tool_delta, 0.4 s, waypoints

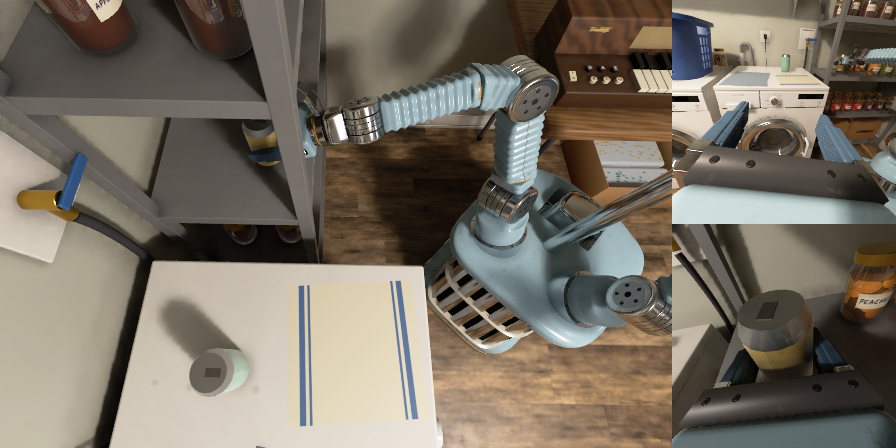R -156 568 415, -95 31 2, 2 0 100, 68. L 620 536 -157, -99 7 15, 16 13 98, 94. Camera 645, 1 93 37, 100 -1 0

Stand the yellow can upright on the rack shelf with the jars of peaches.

R491499504500501501497 L500500500500500500500
